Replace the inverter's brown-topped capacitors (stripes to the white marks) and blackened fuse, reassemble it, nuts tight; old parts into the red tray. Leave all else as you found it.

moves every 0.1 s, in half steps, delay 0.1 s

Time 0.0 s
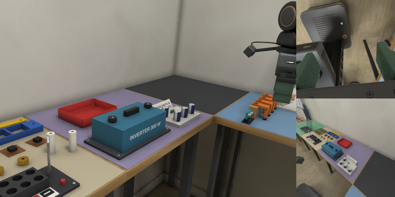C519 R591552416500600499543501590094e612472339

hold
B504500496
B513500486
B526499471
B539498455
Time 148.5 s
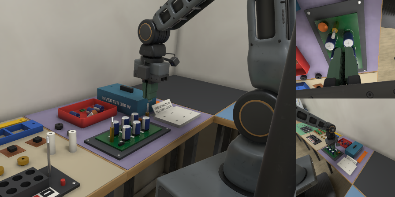C519 R506569446501600500580500440004e557474395

R438504397
R441524402499500503500
R448548412
R459568434498500501500
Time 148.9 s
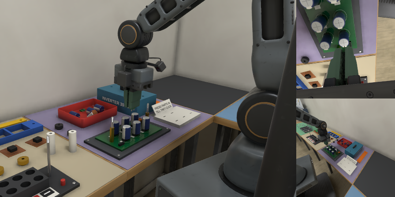C519 R492570422500600501580500440004e556473390

R472576459
R488564481
R496542493
R499520498
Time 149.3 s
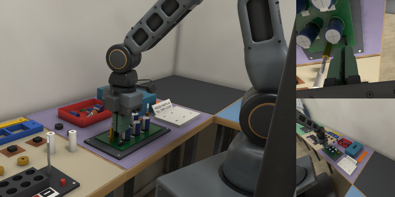C519 R488584415500600500580500440004e547476392

hold
hold
hold
R500510500
R500520500
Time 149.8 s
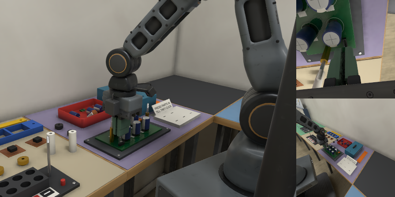C519 R488585415500600500580500440004e545476393

R500522500
R500518500
R500516500
R500514500
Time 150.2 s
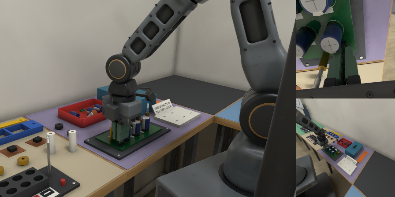C519 R488589415500600500580500440004e542477394

R501518502
R501524502
R500526500
R500530500
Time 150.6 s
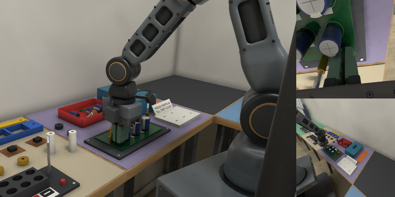C519 R488590415500600500580500440004e541478394

hold
hold
R501516502
R501508502
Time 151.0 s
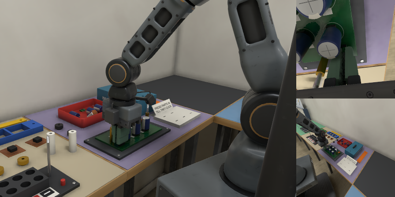C519 R488591415500600501580501440004e540478394

R501502502
R501496502
hold
R500494500
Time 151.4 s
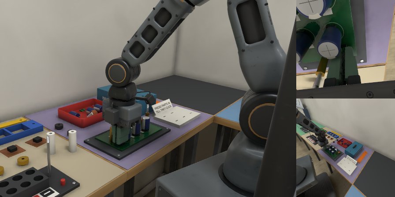C519 R488591415500600500580500440004e541478394

hold
hold
R501496502500500500511
R501498502
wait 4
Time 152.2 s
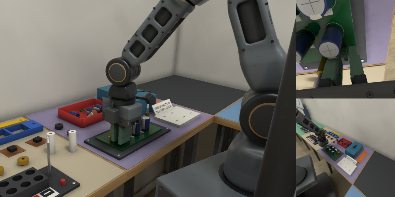C519 R488591415500600500580500440015e541478394

hold
hold
R502482499
R500460500
R502426503500498500500
